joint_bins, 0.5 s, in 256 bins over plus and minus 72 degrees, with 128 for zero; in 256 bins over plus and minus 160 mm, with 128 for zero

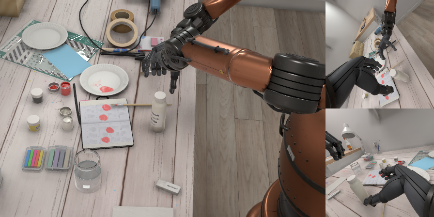R joints 60 76 50 88 15 25 -44, 548 -162 121, -7 90 -42, 100 7 -1, 74, tips 13 -4 104, 18 83 105, 3 83 105, -10 83 102. L joints 18 58 45 93 -50 32 -23, 532 -23 212, 0 -1 -100, -40 92 -1, 58, tips 12 -4 104, 18 -75 105, 3 -74 105, -10 -75 102. Torso joints 153. Camera 538 1021 1111, 0 -72 -69, -100 -6 6

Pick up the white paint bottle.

127 155 132 110 131 143 122 234 128 128 128 128 128 128 128 128 128 128 128 128 125 147 138 108 132 148 97 183 128 128 128 128 128 128 128 128 128 128 128 128 128
